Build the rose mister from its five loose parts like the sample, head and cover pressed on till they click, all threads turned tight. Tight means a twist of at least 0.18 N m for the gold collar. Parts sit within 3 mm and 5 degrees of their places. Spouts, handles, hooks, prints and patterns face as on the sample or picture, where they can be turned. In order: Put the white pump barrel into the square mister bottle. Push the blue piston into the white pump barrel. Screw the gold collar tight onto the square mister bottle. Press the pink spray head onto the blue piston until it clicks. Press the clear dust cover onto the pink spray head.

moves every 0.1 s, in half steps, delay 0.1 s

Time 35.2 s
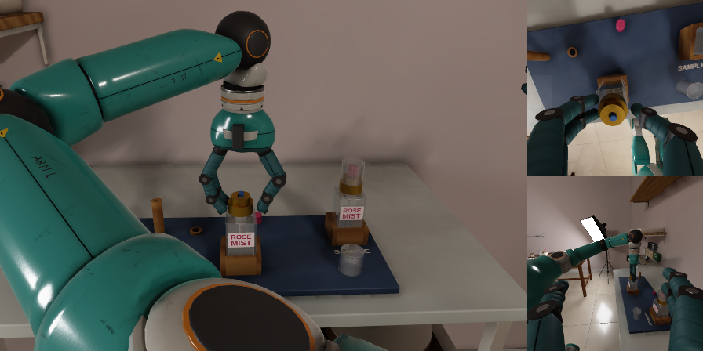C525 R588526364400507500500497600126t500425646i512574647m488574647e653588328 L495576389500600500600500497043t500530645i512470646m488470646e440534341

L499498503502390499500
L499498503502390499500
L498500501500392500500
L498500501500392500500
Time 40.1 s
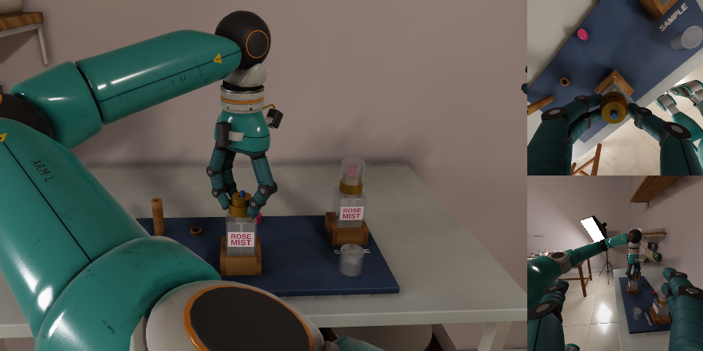C525 R588526364400507500500497600126t500425646i512574647m488574647e653588328 L495576388499600500566500424030t500524645i512476646m488477646e439535341

L498502501499610498500
L498502501500610500500
L498500501500610500500
L498500501498608501500e499498498
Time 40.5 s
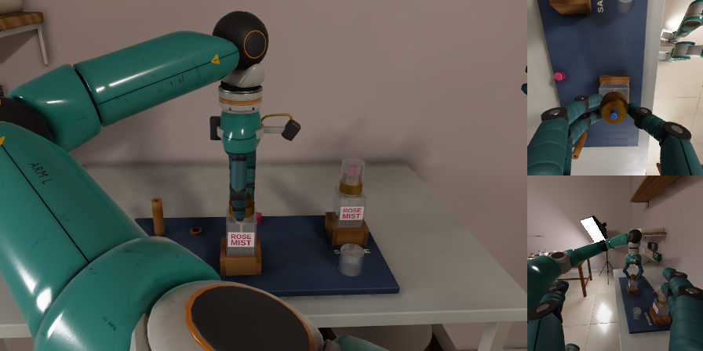C525 R588526364400507500500497600126t500425646i512574647m488574647e653588328 L494576389500600500488500401030t500524645i512476646m488477646e439536341

L498500501498590501500
L498500501500568500500
L500500500500538500500
L500500500
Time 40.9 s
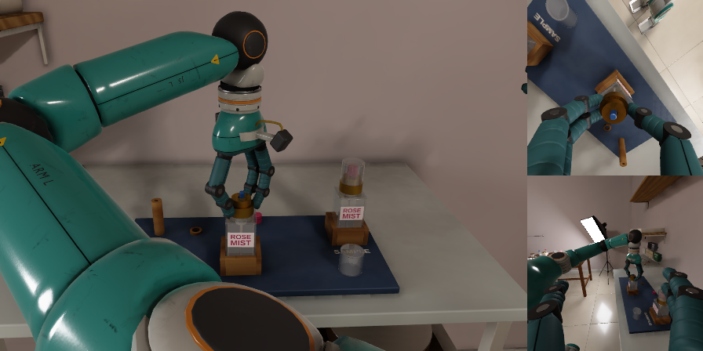C525 R588526364400507500500497600126t500425646i512574647m488574647e653588328 L494576389500600500434500425030t500524645i512476646m488477646e439536341

hold
hold
L500500500500496500500t500492497i500507498m500507498
L500500500500488500500t500501500i500501500m500501500
L502500499500470500500t500501500i500498500m500498500
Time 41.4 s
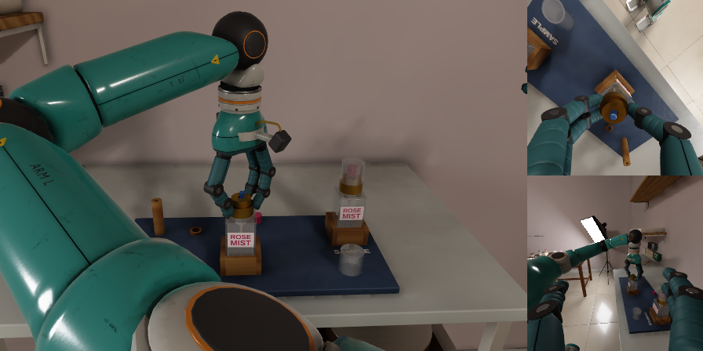C525 R588526364400507500500497600126t500425646i512574647m488574647e653588328 L494576389500600500433500426031t500524645i512476646m488477646e439536341

L502500499500448500500t500502500i500497500m500497500
L502500499502420499500t500502500i500496500m500496500
L502500499502400499500t500504500i500496500m500495500
L502500499500392500500t500504500
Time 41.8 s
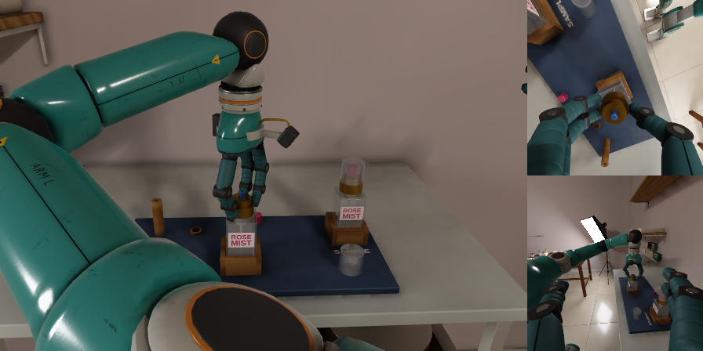C525 R588526364400507500500497600126t500425646i512574647m488574647e653588328 L494576389500600500467500406036t500527645i512473647m488475647e439536341

L503500501500390500500m500497500
L503500501500392500500e502490499
L503500501500392500500
L501500502500390500500
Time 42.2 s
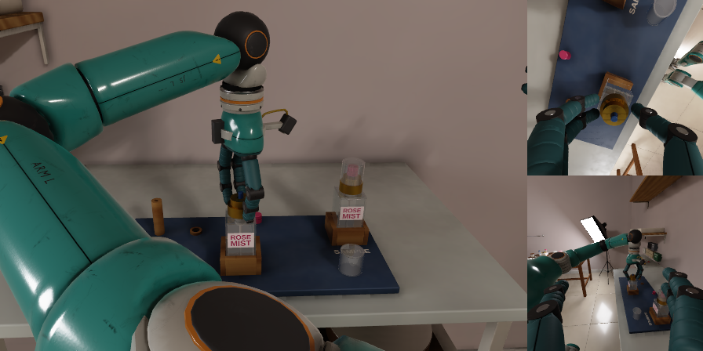C525 R588526364400507500500497600126t500425646i512574647m488574647e653588328 L495576389500600500546500411044t500531645i512470647m488471647e439535341

L501500502500390500500
L501500502501390502500
L501500502501390502500e502490499
L501500502502392499500
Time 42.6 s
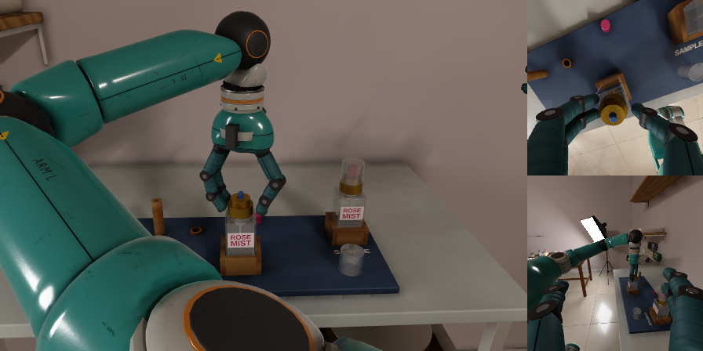C525 R588526364400507500500497600126t500425646i512574647m488574647e653588329 L495576389500600500597500474044t500531645i512470647m488470647e440535341

L501500502502392499500
L499500503500390500500
L499500503500390500500
L498500501500390500500
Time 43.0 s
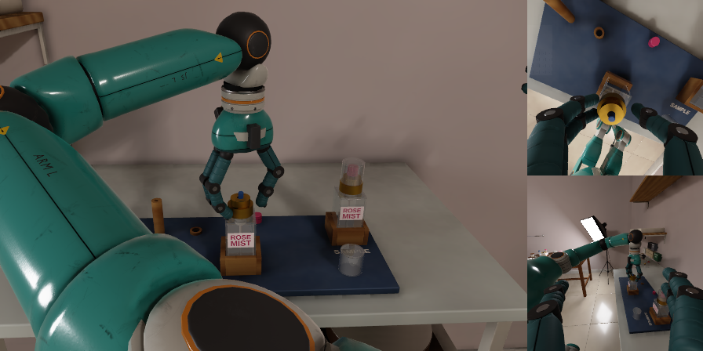C525 R588526364400507500500497600126t500425646i512574647m488574647e653588329 L495576389500600500584500554044t500531645i512470647m488470647e440533341

L498500501500392500500e497490495
L498500501500390500500
L498500501501390502500
L498500501501390502500
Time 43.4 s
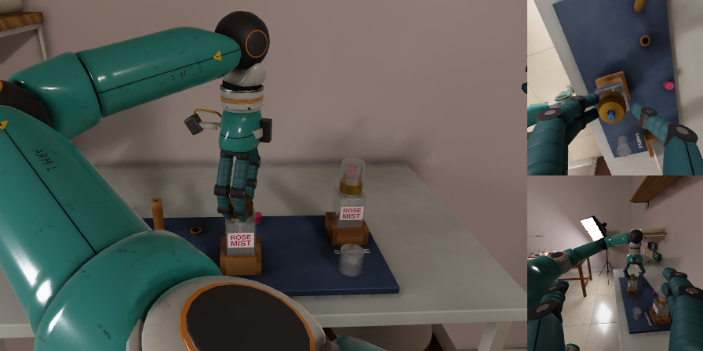C525 R588526364400507500500497600126t500425646i512574647m488574647e653588328 L495576390500600500517500598044t500531645i512470647m488470647e440532340

L497500499502392499500
L497500499502390499500
L497500499500390500500e501490497
L497500499500392500500
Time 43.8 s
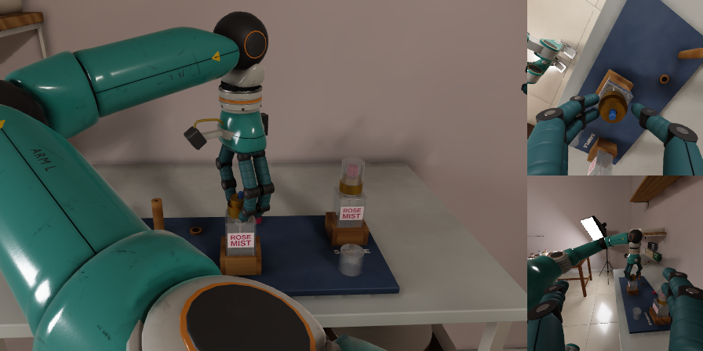C525 R588526364400507500500497600126t500425646i512574647m488574647e653588328 L494576390500600501439500579044t500531645i512470647m488470647e439532340

L499500498500390500500
L499500498500390500500
L499500498500394500500t500496500i500504500m500504500
L499500498500412500500i500505500m500505500
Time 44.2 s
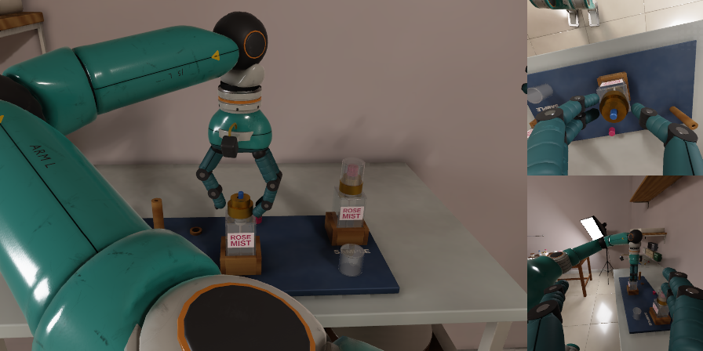C525 R588526364400507500500497600126t500425646i512574647m488574647e653588328 L494576389500600500400500508044t500531645i512470647m488470647e439530339

L501500497500434500500t500496500i500505500m500505500e497492495
L501500497500464500500t500496500i500505500m500505500
Lt500496500i500505500m500505500
Lt500499500i500501500m500505500
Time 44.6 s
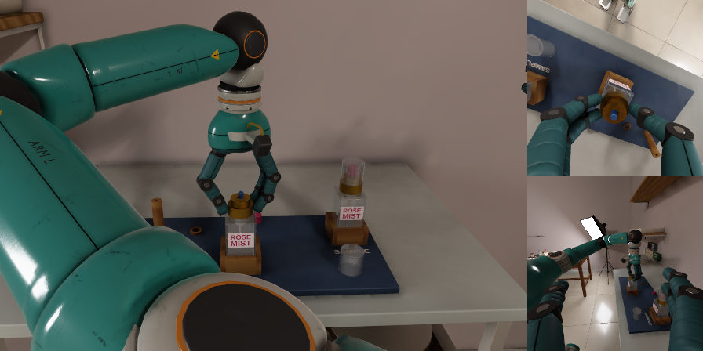C525 R588526364400507500500497600126t500425646i512574647m488574647e653588328 L494576389500600500409500459035t500527645i512475647m488475647e439529339

L500500500500500500500t500497499i500503499m500503499
Lt500490497i500508497m500507497
Lt500484495i500513496m500512496
Li500511497m500511497
Li500511497
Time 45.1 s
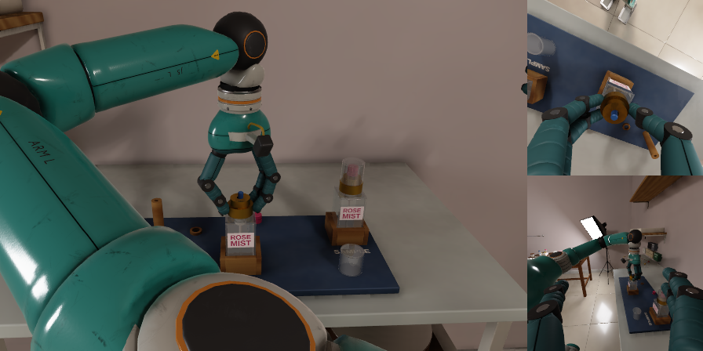C525 R588526364400507500500497600126t500425646i512574647m488574647e653588328 L494576389500600500409500458030t500525645i512477646m488478646e439529339

L500500500500504500500m500511497
L501500502500528500500i500512497
L499500503500554500500
L499500503500580500500
L501500502500600500500
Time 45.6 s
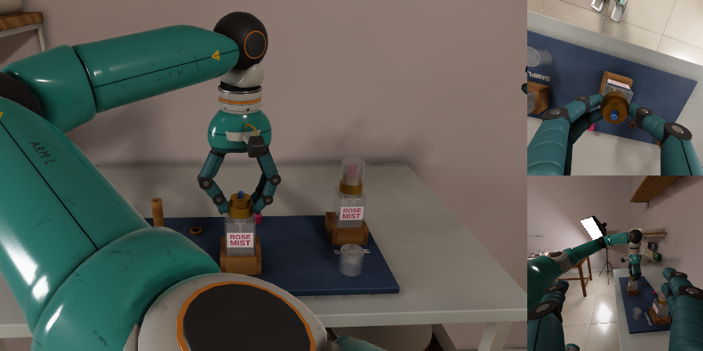C525 R588526364400507500500497600126t500425646i512574647m488574647e653588328 L494576389500600500402500478030t500525645i512477646m488478646e439530339

L501500502500608500500
L501500502500610500500e500500500
L501500502500610500500t500484494i500513496m500512496
L501500502498610501500
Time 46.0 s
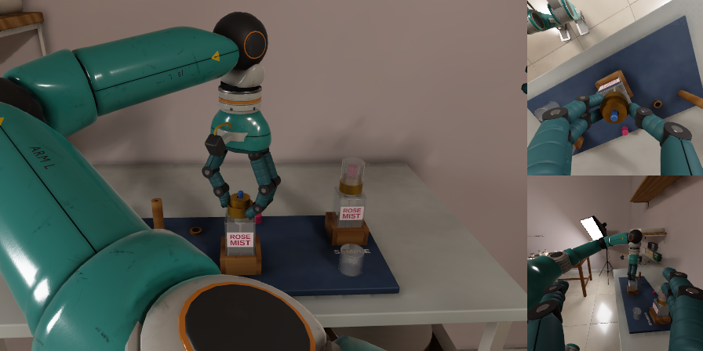C525 R588526364400507500500497600126t500425646i512574647m488574647e653588328 L494576389500600500416500554030t500525645i512477646m488478646e439531340

L501500502498610501500
L501500502500610500500m500513496
L503500501500612500500e500500500
L503500501500612500500
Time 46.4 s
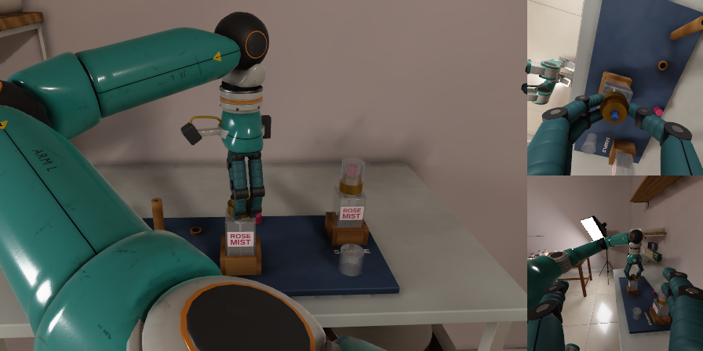C525 R588526364400507500500497600126t500425646i512574647m488574647e653588328 L495576390500600500483500599030t500524645i512477646m488478646e440532340

L503500501500610500500
L502500499500608500500
L502502499500610500500
L502502499500612500500
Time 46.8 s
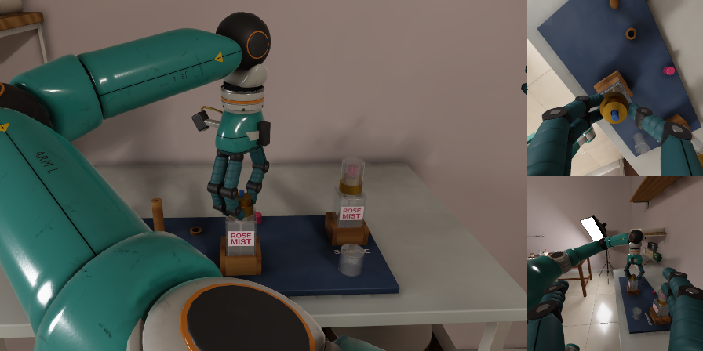C525 R588526364400507500500497600126t500425646i512574647m488574647e653588328 L495576389500600500562500579030t500524645i512477646m488478646e440533341

L501500497499610498500e499498498
L501502497499610498500
L501500497500610500500
L501500497500610500500
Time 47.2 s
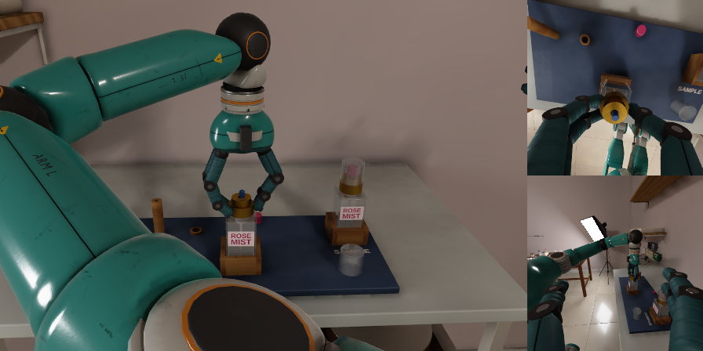C525 R588526364400507500500497600126t500425646i512574647m488574647e653588328 L495576389500600500600500507030t500524645i512477646m488478646e440534341

L501502497499610498500
L499500498499608498500
L500500500500592500500e500500500
L500500500500572500500
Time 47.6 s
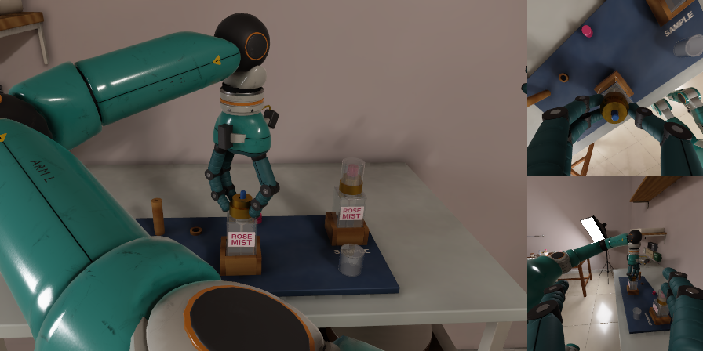C525 R588526364400507500500497600126t500425646i512574647m488574647e653588328 L495576389500600500573500431030t500524645i512477646m488478646e439535341

L500500500500560500500
L497500499500556500500
L499500498500552500500
L500500500498546501500
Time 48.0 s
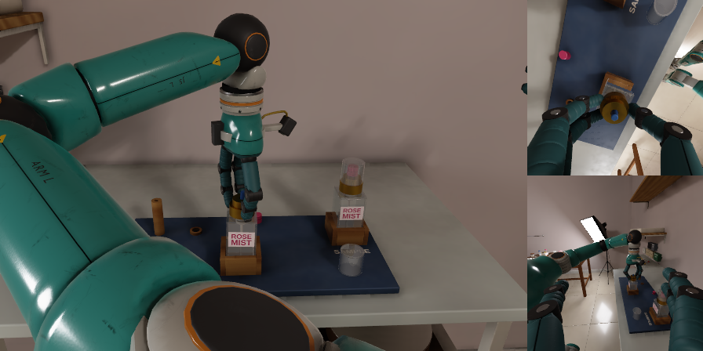C525 R588526364400507500500497600126t500425646i512574647m488574647e653588328 L495576389500600501531500405030t500524645i512477646m488478646e439536341

L500500500498528501500
hold
L500500500500500500500
hold
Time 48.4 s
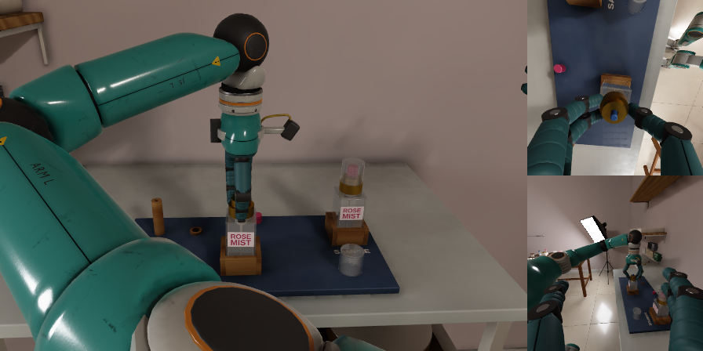C525 R588526364400507500500497600126t500425646i512574647m488574647e653588328 L494576389500600500511500401030t500524645i512476646m488478646e439536341

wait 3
Lt500486495m500511496
Lt500494499i500506499m500505499
Lt500501500i500499500m500499500
Lt500502500i500498500m500498500
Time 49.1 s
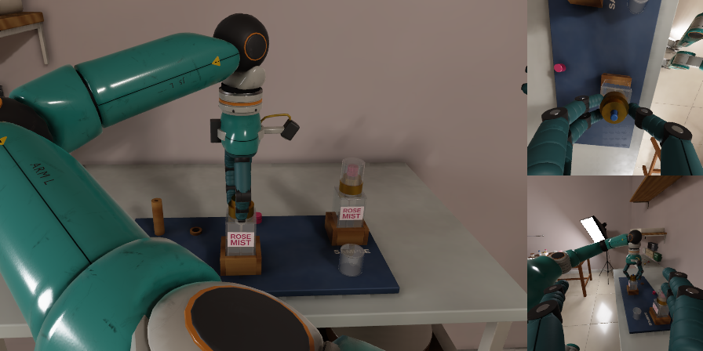C525 R588526364400507500500497600126t500425646i512574647m488574647e653588328 L494576389500600500512500401031t500525645i512476647m488478646e439536341

Lt500502500i500497500m500497500
L500498500t500503500i500496500m500496500
L500484500
L501468502
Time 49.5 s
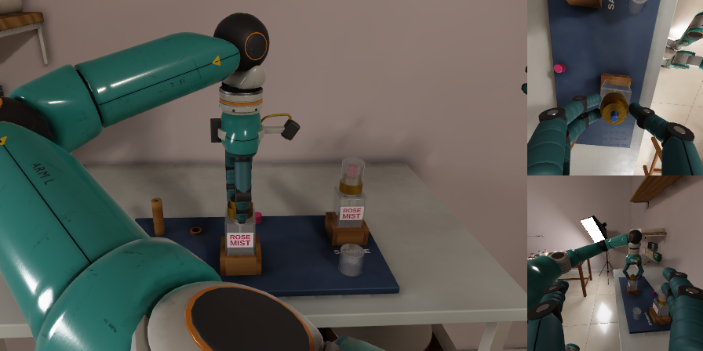C525 R588526364400507500500497600126t500425646i512574647m488574647e653588328 L494576389500600500511500401038t500528645i512472647m488474647e439536341

L500448504m500497500
L503438514500494500500t500496500i500505500m500504500e519470510
L509470541502470499500m500505500e529476520
L513512570503446501500t500496500i500505500e538498532
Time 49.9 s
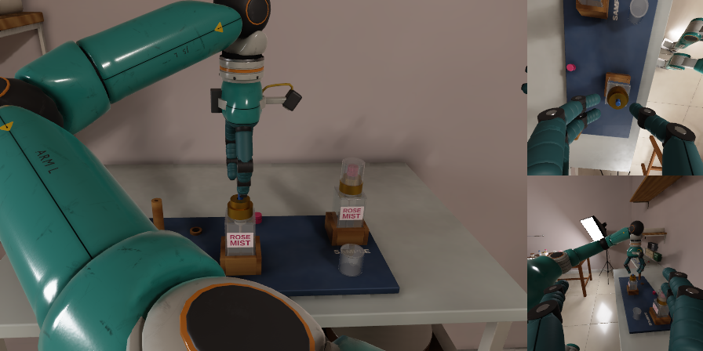C525 R588526364400507500500497600126t500425646i512574647m488574647e653588328 L495565391500600500516500401037t500528645i512473647m488474647e442532343

L514540584504438503500t500499500i500501500m500501500
L515548585504438503500t500495499i500504499m500504499
L513556579504436503500t500498500i500502500m500501500
L511564571504434503500t500495499i500505499m500504499
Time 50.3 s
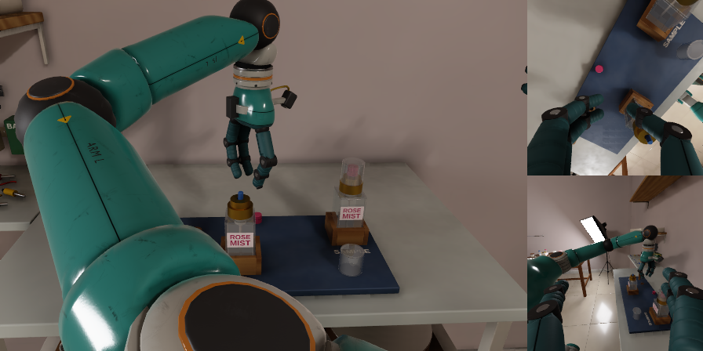C525 R588526364400507500500497600126t500425646i512574647m488574647e653588328 L498573409498600501559502419029t500524645i512477646m488478646e452534351

L507570551505440502500t500500501i500501500m500500501
L504570528505448502500
L501554511503462501500
L500536504501476502500
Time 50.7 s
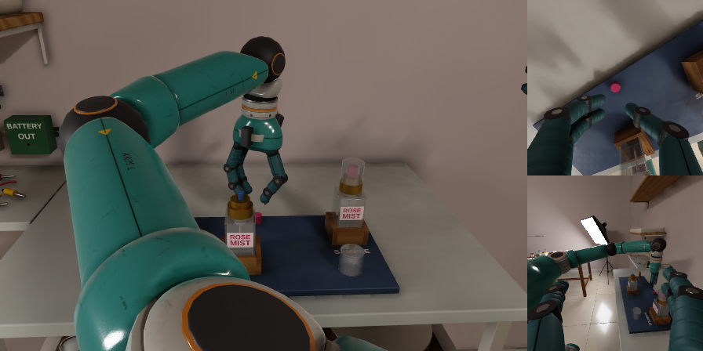C525 R588526364400507500500497600126t500425646i512574647m488574647e653588328 L499588418496600502587504451027t500523645i512479646m488478647e459540356

L501518502500488500500
hold
hold
L499500498
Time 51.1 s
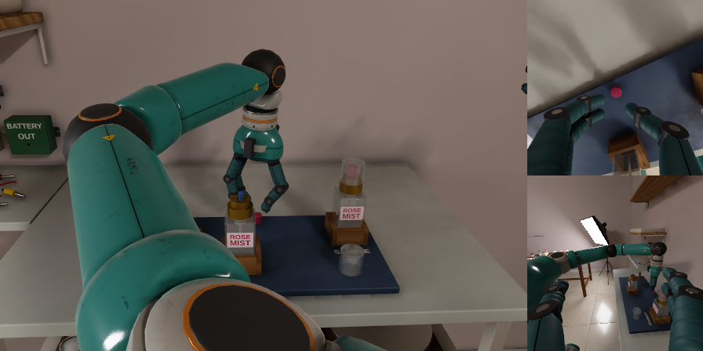C525 R588526364400507500500497600126t500425646i512574647m488574647e653588328 L499591419496600501591504458027t500523646i512479646m488478647e459542357

hold
hold
hold
L505508509
L510518518503498501500
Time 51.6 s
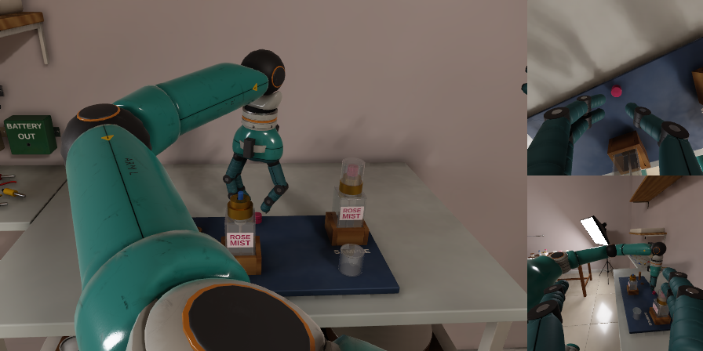C525 R588526364400507500500497600126t500425646i512574647m488574647e653588328 L499592419496600501591504458027t500523646i512479646m488478647e459542357

L510526515
L506528511t500496500i500503501m500506500
L503524505t500495500i500504501
L501520502t500495500i500505500m500506499
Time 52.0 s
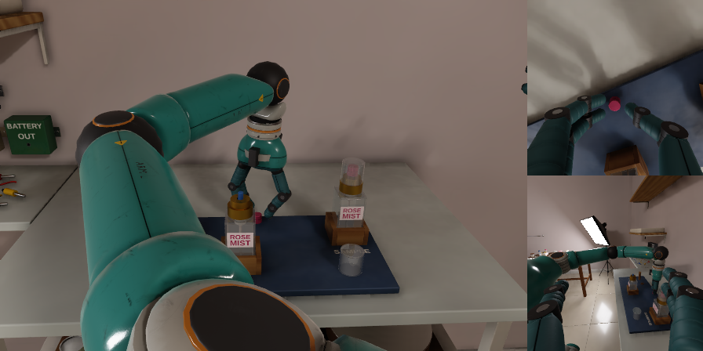C525 R588526364400507500500497600126t500425646i512574647m488574647e653588328 L501597422496600502591505459024t500521646i512480647m488480647e462545358

Lt500495500i500506500m500507500
Lt500495500i500506500m500506500
L500500500t500495500i500506500m500505500
Lt500497500i500506500
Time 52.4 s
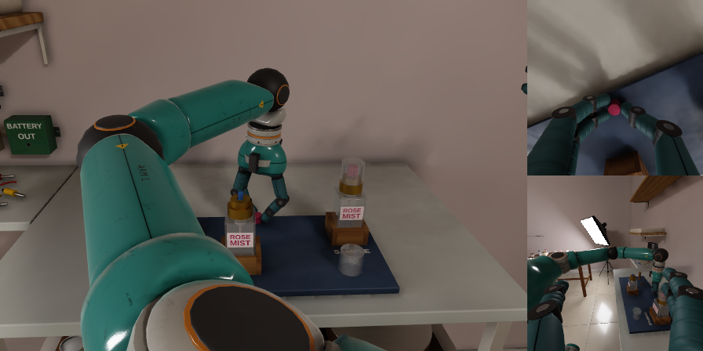C525 R588526364400507500500497600126t500425646i512574647m488574647e653588328 L501599422496600502591505459012t500515646i512486647m488487647e462546358

Lt500500499i500506499m500501499
Li500506499
L500500500t500496499i500502499m500504499
Lt500492498i500502499m500506498
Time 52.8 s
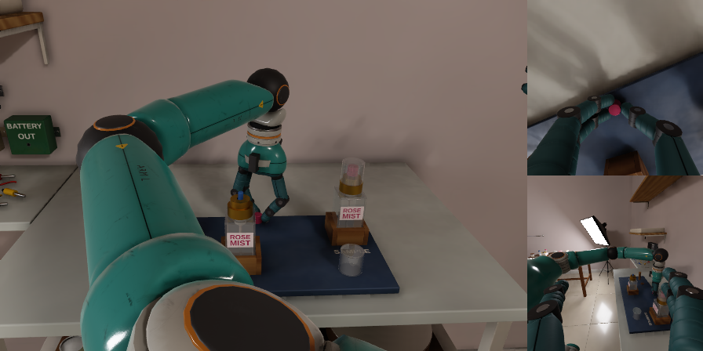C525 R588526364400507500500497600126t500425646i512574647m488574647e653588328 L501599422496600502591505459010t500516646i512491647m488487647e462546358

Lt500490497i500503498m500507498
Li500504498
L500498500i500505498
L500484500
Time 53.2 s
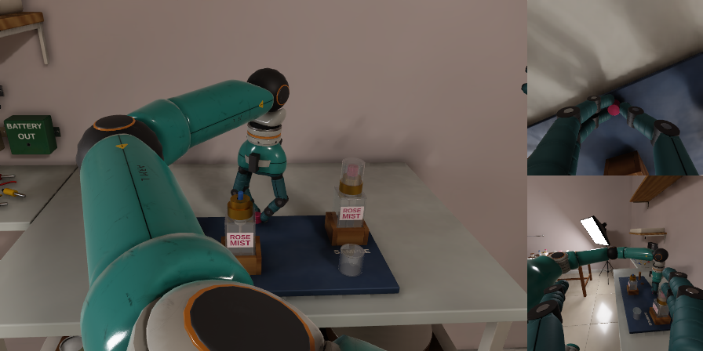C525 R588526364400507500500497600126t500425646i512574647m488574647e653588328 L501599422496600502591505459007t500513645i512491646m488488647e462546358

L499466498m500508497
L497444486
L495428473
L490420457500498500500
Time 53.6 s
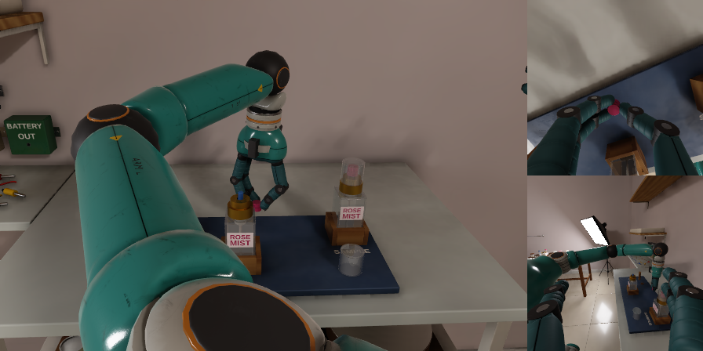C525 R588526364400507500500497600126t500425646i512574647m488574647e653588328 L501590420496600503591505459007t500513645i512491646m488488647e461543358

L488418445
L486420437499498498500t500492497e460460469
L483426432497496499500t500491497i500505498m500509497e459452463
L480442422t500490496i500506498m500510496e456454458
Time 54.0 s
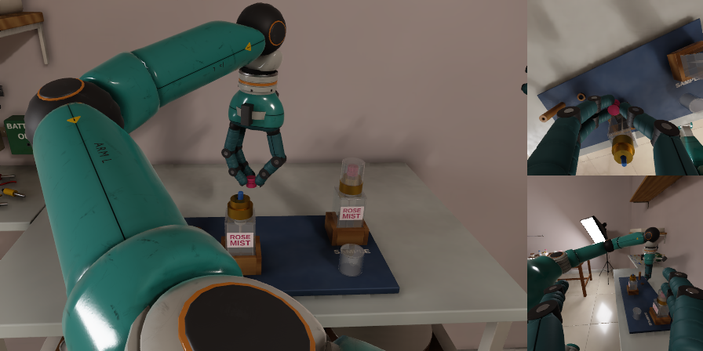C525 R588526364400507500500497600126t500425646i512574647m488574647e653588328 L498572407496600503592504460007t500513645i512491646m488488647e453534352

L481456415498498501500
L481474415
L482488421499498498500
L486498441
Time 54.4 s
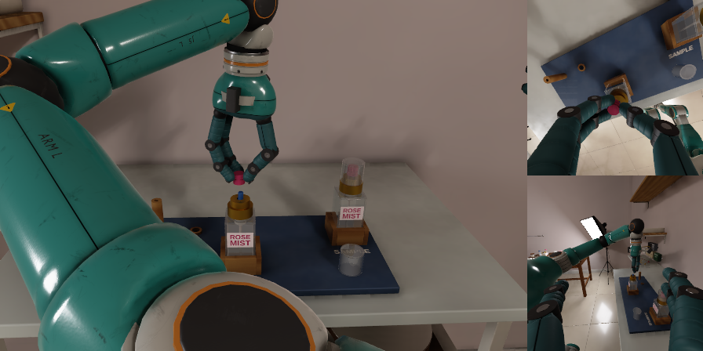C525 R588526364400507500500497600126t500425646i512574647m488574647e653588328 L494563389496600503592505462006t500513646i512492646m488488647e443527342

L491500462497498499500
L495502482
L500502496
hold
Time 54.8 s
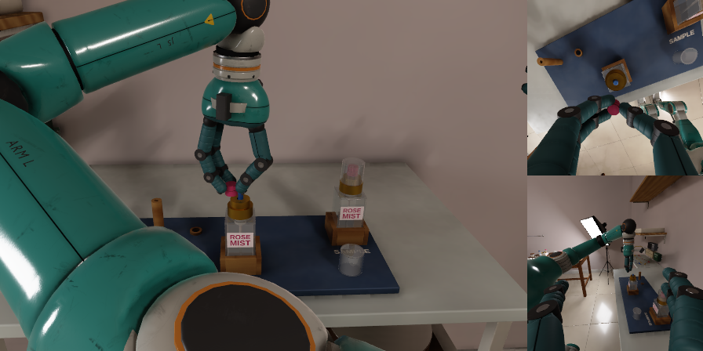C525 R588526364400507500500497600126t500425646i512574647m488574647e653588328 L492564382496600502593504463006t500513646i512492646m488488647e438527336

hold
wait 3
L504502511
L509506520
L511508528
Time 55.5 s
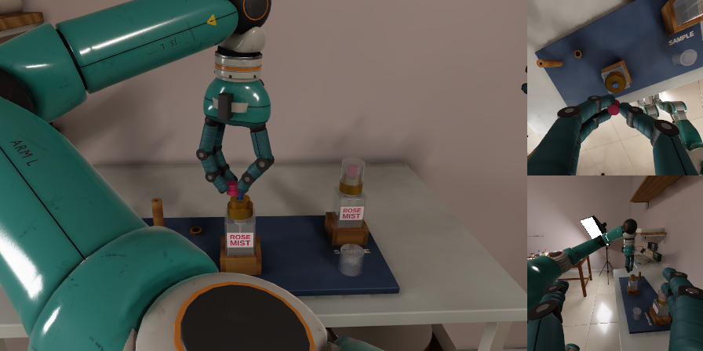C525 R588526363400507500500497600126t500425646i512574647m488574647e653588328 L493564383496600502593504463006t500513646i512492646m488488647e438527337

L512508530
L510510522501500502500
L505512513
L502514504
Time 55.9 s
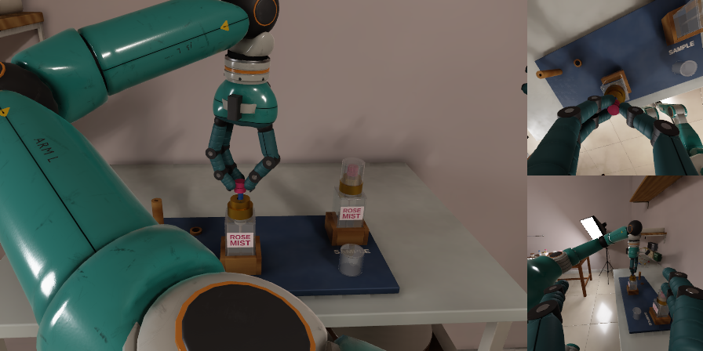C525 R588526364400507500500497600126t500425646i512574647m488574647e653588328 L495566389495600502593505463006t500513646i512492646m488488647e442528341

L500512500
hold
L498508501
hold
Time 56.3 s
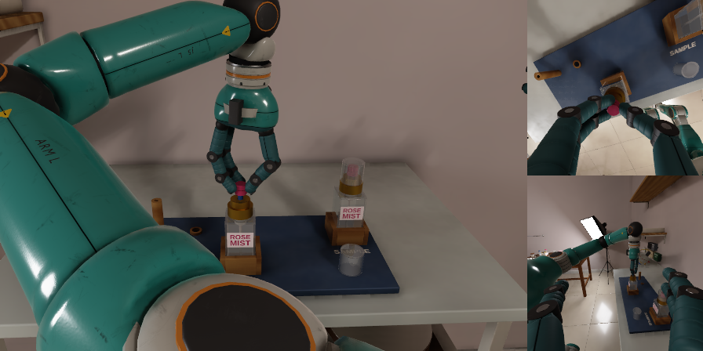C525 R588526363400507500500497600126t500425646i512574647m488574647e653588328 L495567389496600502593505463006t500513645i512492646m488488647e442529342

hold
Lt500487494i500508496m500512495
L500508500t500477488i500516493m500520491
L500514500t500468480i500523487m500528485
L498520501t500468479i500523487m500529484
L498526501t500469480i500522488
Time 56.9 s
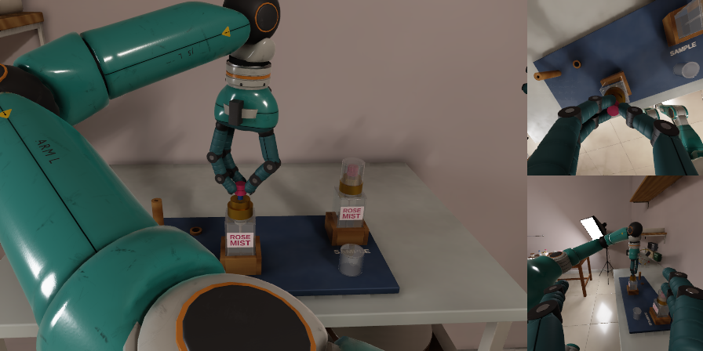C525 R588526363400507500500497600126t500425646i512574647m488574647e653588328 L495568389496600502593505463004t500512645i512493646m488488647e442529342

L498528501t500470481i500520489m500530484
L497532499i500522487m500529485
L496530500i500511494m500533483
Lt500476485i500509494m500531484
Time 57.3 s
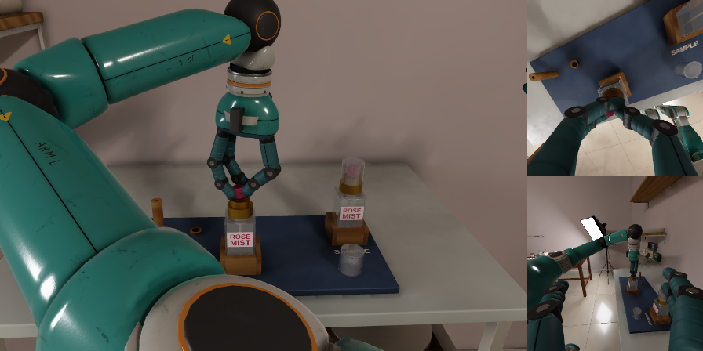C525 R588526363400507500500497600126t500425646i512574647m488574647e653588328 L496570389496600502593505462000t500506641i512505639m488485647e441530341

L494526506
hold
hold
hold
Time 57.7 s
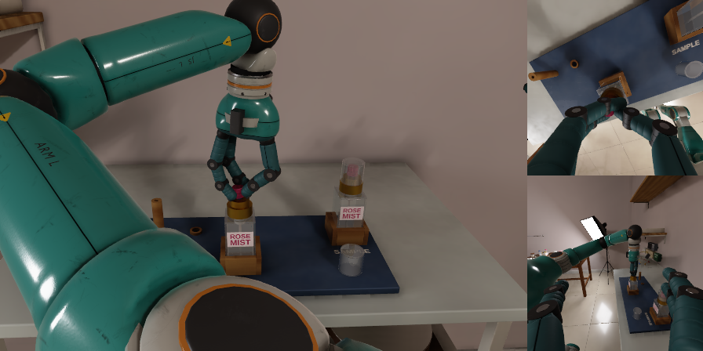C525 R588526363400507500500497600126t500425646i512574647m488574647e653588328 L496570388495600503592505462000t500505641i512507638m488486647e441530341

L496514505
L496504505t500477486i500507497m500530486
L496502505497500499500t500484492i500500501m500522490
Lt500500501i500487505m500508496
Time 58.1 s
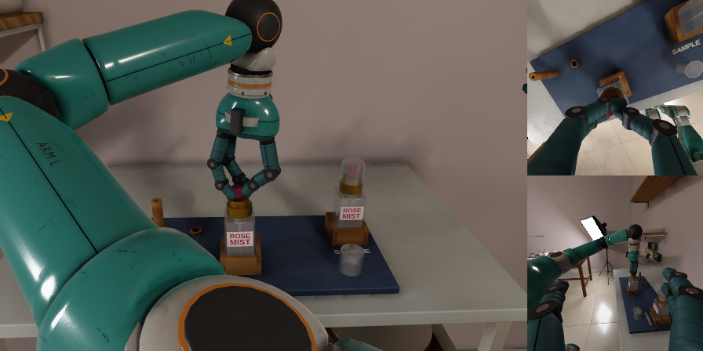C525 R588526363400507500500497600126t500425646i512574647m488574647e653588328 L495570389495600502592505462000t500505641i512507639m488486647e442530342

Lt500512504i500477507m500498499
L496504502502498499500t500513504i500475508m500497499
Li500471509
L496504502500500500500t500507502i500470508m500502498
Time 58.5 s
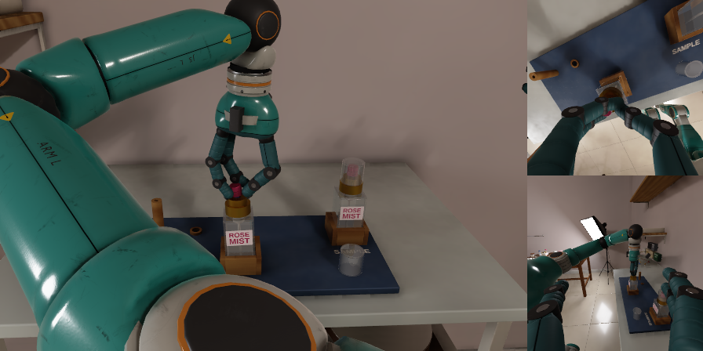C525 R588526363400507500500497600126t500425646i512574647m488574647e653588328 L495570389495600502593505463004t500512644i512501640m488480648e442530342

L496494502i500469508m500505498
L494482501i500468507m500507497e501490497
L489468501i500467507m500510496e498482492
L486458496i500466507m500513496
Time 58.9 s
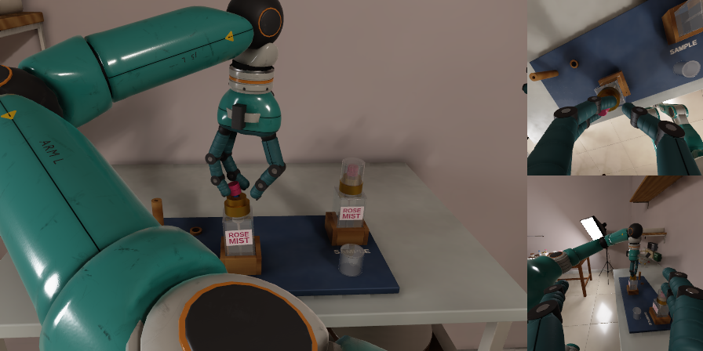C525 R588526364400507500500497600126t500425646i512574647m488574647e653588328 L496568389495600501592505462018t500518645i512493642m488474649e442529342

L483458493i500465507m500515495
L487480489i500468506m500522495
L493494492i500469505m500526493
Li500469505m500530492
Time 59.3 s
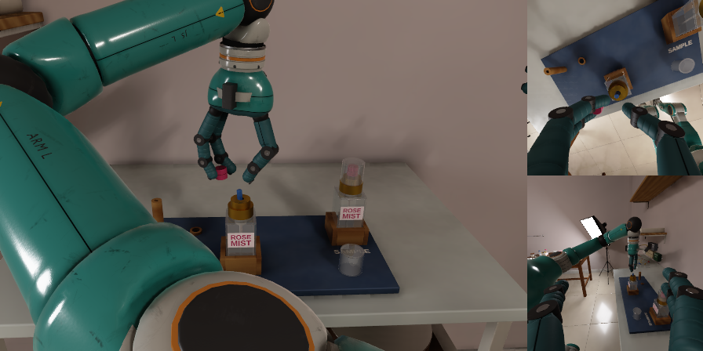C525 R588526364400507500500497600126t500425646i512574647m488574647e653588328 L493561387495600502593505463026t500519645i512485645m488466649e441526340

Lm500533490
Li500469504m500536489
Lm500539487
Li500468504m500541486
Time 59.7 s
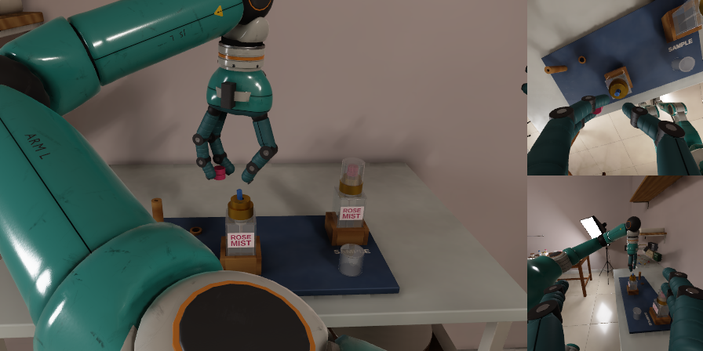C525 R588526364400507500500497600126t500425646i512574647m488574647e653588328 L493561387495600502593505463026t500519646i512484646m488466649e441526340

Li500467504m500543484
Lm500545482
Li500464504m500545481
Li500462504m500546479
